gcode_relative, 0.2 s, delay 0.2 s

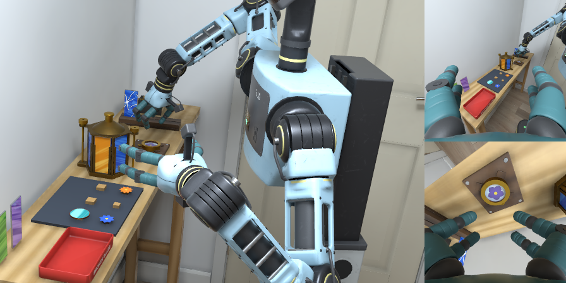R 331 -506 949, 25 -23 -94, 68 73 0, 50, tips 19 -33 117, 19 33 116, -19 32 116, -19 -32 116. L 344 265 1185, 33 -94 -11, -94 -33 -3, 112, tips 19 66 131, 19 -66 131, -19 -66 131, -19 66 131. Base. Camera 412 1252 1632, -15 -91 -38, -99 12 10

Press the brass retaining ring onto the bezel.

T1 G91 G1 X-11.3 Y11.9 Z8.0 A0.0 B0.0 C0.0 S49.7
T2 G91 G1 X-0.5 Y0.4 Z0.0
